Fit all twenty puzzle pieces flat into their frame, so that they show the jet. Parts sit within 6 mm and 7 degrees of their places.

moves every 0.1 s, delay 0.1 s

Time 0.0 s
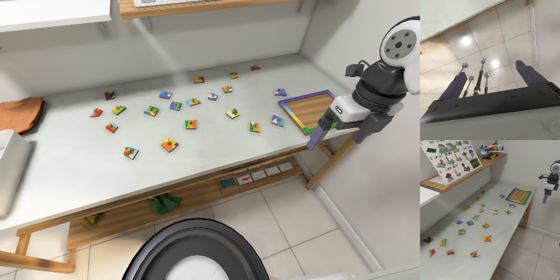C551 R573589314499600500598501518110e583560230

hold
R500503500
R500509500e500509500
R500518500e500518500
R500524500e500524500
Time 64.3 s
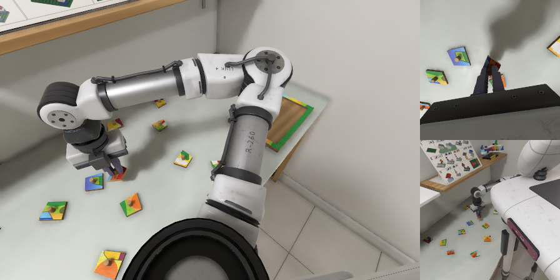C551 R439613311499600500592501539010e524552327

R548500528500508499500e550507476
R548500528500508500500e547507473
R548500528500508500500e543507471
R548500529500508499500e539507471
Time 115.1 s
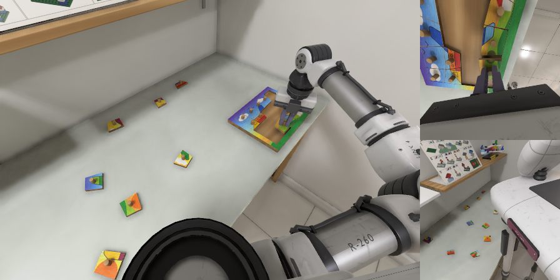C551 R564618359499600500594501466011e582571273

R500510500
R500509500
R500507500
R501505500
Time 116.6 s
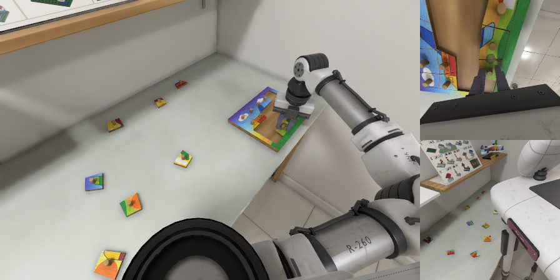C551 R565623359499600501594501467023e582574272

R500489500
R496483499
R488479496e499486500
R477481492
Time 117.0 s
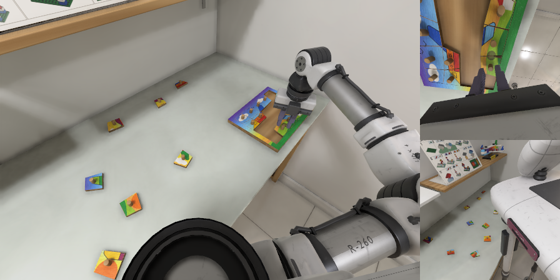C551 R563618359499600501594501466023e582572272

R465487487
R455494484
R451498483e498495504
R449499482499501500500e497494507
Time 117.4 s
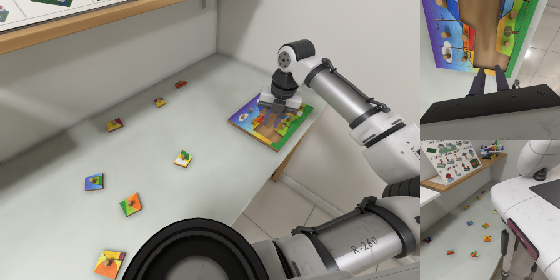C551 R547613353499600501594501467023e582569272

R449500481e496496510
R449501482e496496511
R449500482e494495515
R448500482e492495519
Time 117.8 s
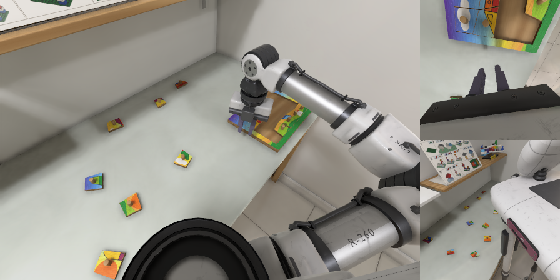C551 R525613345500600500594500466023e580567275

R448500482e490494522
R448500482e488494525
R449500482e485494528
R450500482e481491530
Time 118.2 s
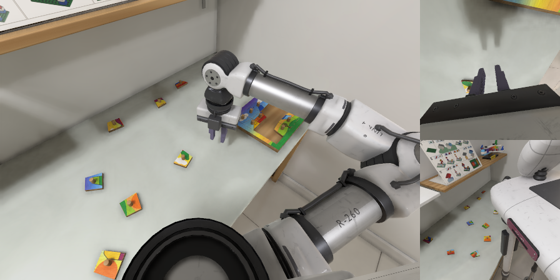C551 R503613338500600500594500466023e576564285

R450501482e479490531
R455504484
R465508487
R477510492
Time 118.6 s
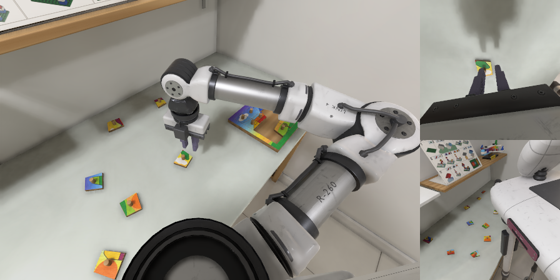C551 R483615330500600499594499466023e567560298

R488510495
R495508498
R499504500
hold
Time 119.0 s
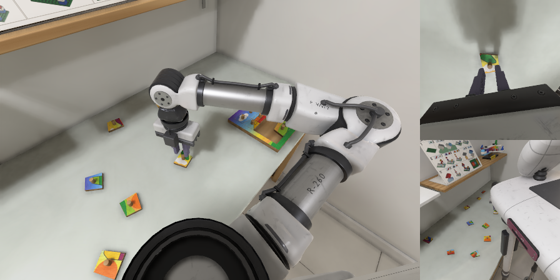C551 R478618329500600499594500466023e564561303

hold
R500503500
R500507500
R500511500
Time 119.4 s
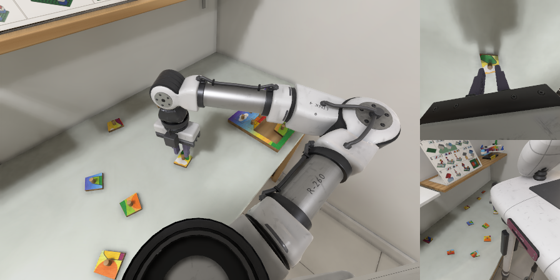C551 R478619329500600499594500466023e564562303

R500513500
R500512500
R500509500500500500477
R500505501
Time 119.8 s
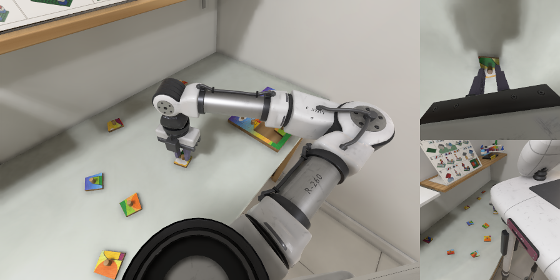C551 R478624329500600499594500466023e564565303

hold
R500501500
hold
hold
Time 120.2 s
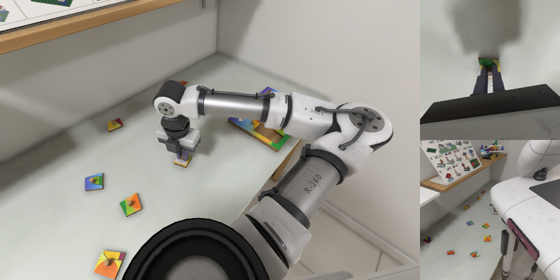C551 R478625329500600499594500466011e564565304

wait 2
R500494500e500494499
R501486500e501490497
R505479503500499500500
R511476507500497500500
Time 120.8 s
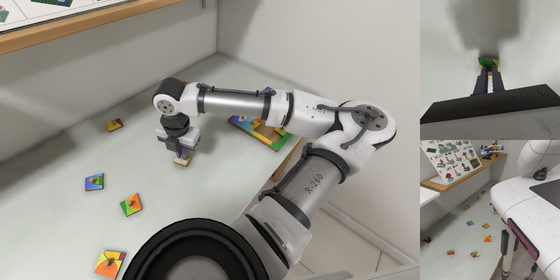C551 R478623329500600499594500466011e564563303

R522479514500493500500
R531485520500489500500
R539493525500486500500
R544498528500484499500e514508481
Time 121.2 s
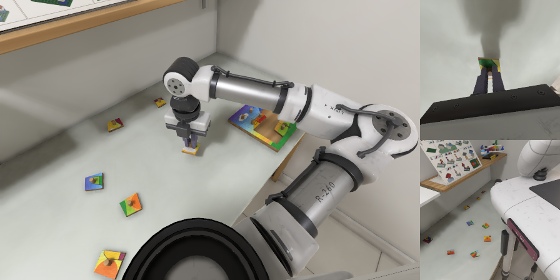C551 R487614334499600499597501475011e568562297

R546500529500483499500e512506482
R546500529500483499500
R545500529500483500500
R545500529501483500500
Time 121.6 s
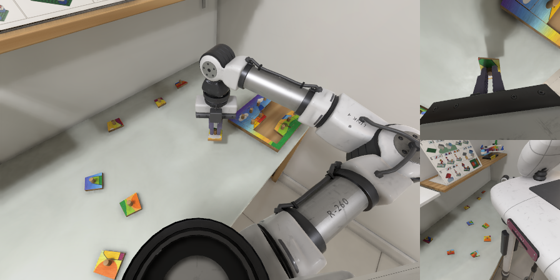C551 R506613347499600499600501500011e574566290

R545500529501483499500e505504492
R545500529500483499500e502502497
R545500529500482499500e501503499
R545501529501482500500e499501502
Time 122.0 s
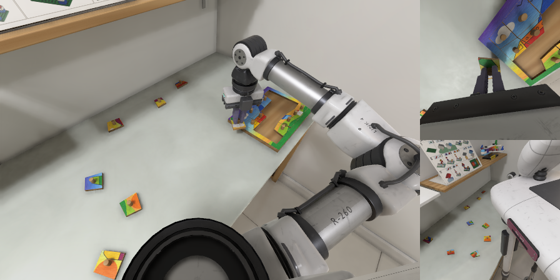C551 R526613359499600499597501525011e576569287

R545501529501483500500
R545500529501483499500
R545500530500483499500
R545500530500483499500e491497515
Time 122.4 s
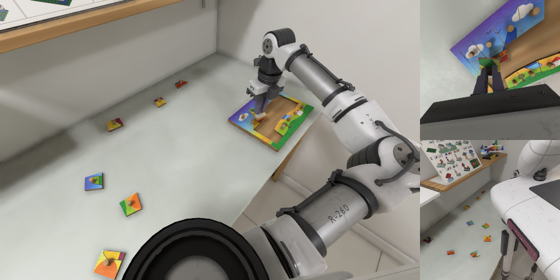C551 R546613371499600500587501549011e575570289

R544500529501482499500e490495516
R544499529501482499500e487497519
R543500529501484500500e483496525
R541502528501487500500
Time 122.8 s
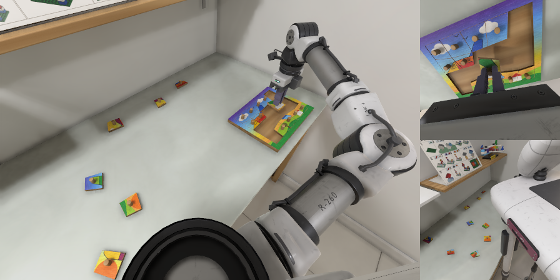C551 R565613384499600500572501570011e570570296

R534504524501492499500
R525508518500496499500
R514510511
R506509506
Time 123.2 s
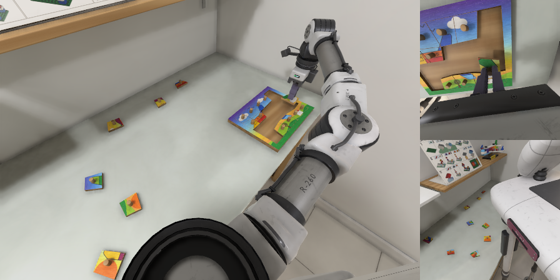C551 R581615393498600500562502579011e561569307

R501505503501500499500
hold
hold
hold
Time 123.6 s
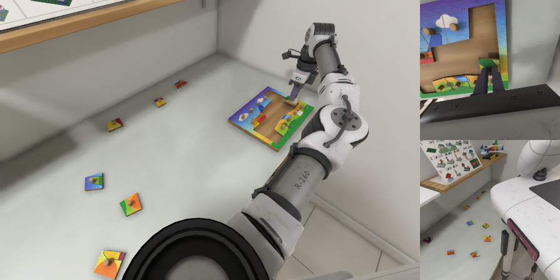C551 R582618395499600500562500579011e560570309

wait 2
R500504500
R500508501
R500510501
R500509500
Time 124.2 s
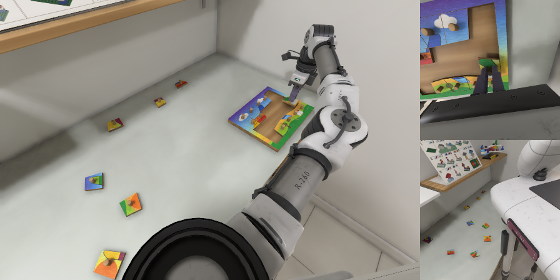C551 R582619395499600500562500579011e560571309

R501507499
R502505500
R502503500
R501502500
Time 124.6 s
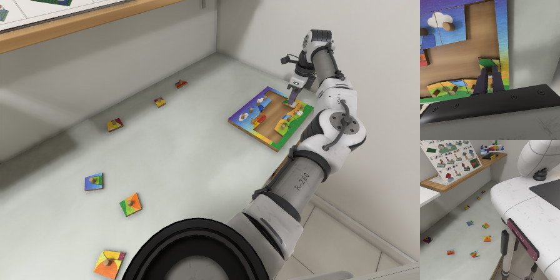C551 R583622395499600500562500579011e560573309

hold
hold
R500500500500501500512
hold
hold
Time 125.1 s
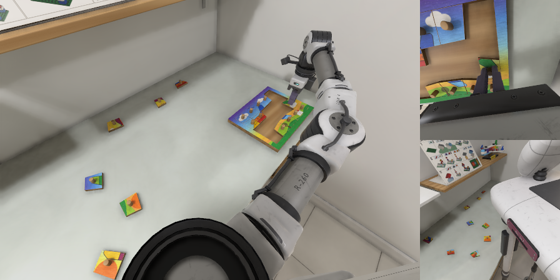C551 R583623395499600500562500578011e560573308

hold
R500497500
R500490500
R495483500
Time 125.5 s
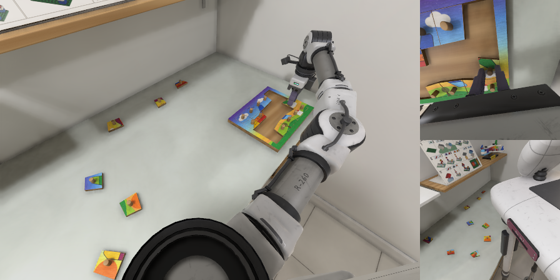C551 R583622395499600500562500578023e560573308

R488479498
R476481496500502500500e507489492
R463487494500504500500e510492489
R454493493500505500500e510498488
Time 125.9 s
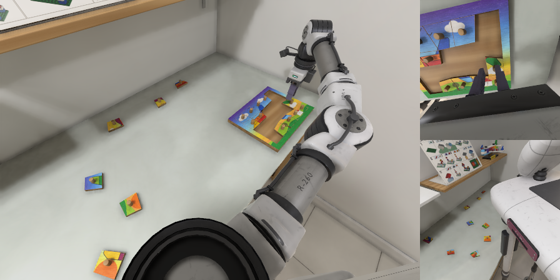C551 R577615394499600500563500578023e562569307

R449498492500505500500e508502491
R446500492500505501500e504501496
R445500492500505501500
R446500492500506501500
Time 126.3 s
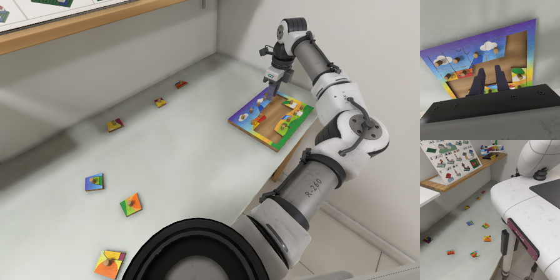C551 R556613391500600501569500573023e565569303

R446500492500506501500
R446501491499505500500e493499508
R446500491499505500500e491497510
R446500492500505501500e490498511
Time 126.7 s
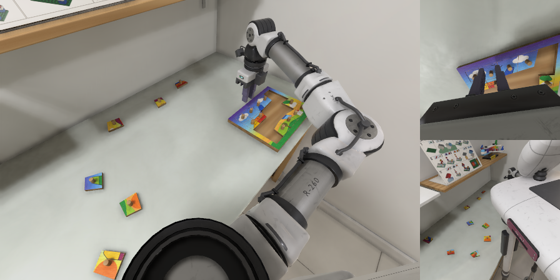C551 R533613387500600500575500567023e563570305

R446500492500505501500e487500514
R446500492500505500500e484499516
R446500492500506500500e482500517
R446500491500506501500e481499517
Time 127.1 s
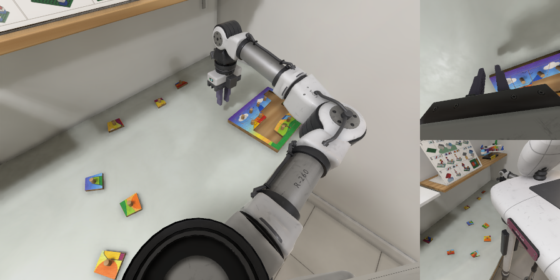C551 R509613384500600500579500561023e558569310

R446500491500505501500e478497518
R447500492500505500500e475497519
R447500492500505500500e473498519
R446500491500505500500e472498518
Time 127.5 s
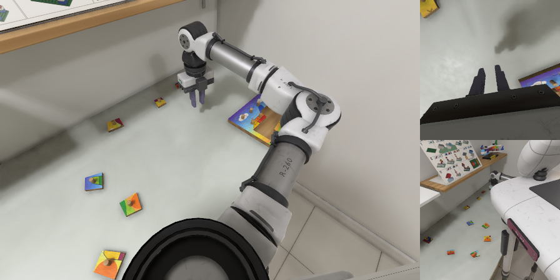C551 R486613380500600500584500554023e549568318

R446500491499505501500e468498519
R446500491499505501500e466498518
R446500492500506500500e465497516
R446500492501506500500e463498515
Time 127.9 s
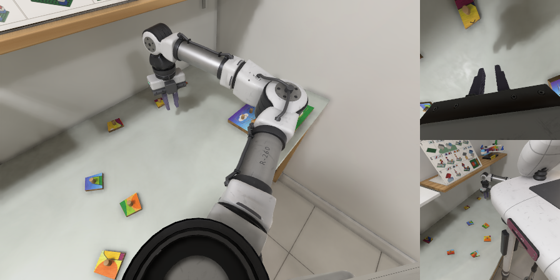C551 R462613376500600499588501547023e535567326

R446500492500505500500e460498514
R447501491500505500500e459498512
R447500491500505501500e458498510
R447500491500505501500e457500508
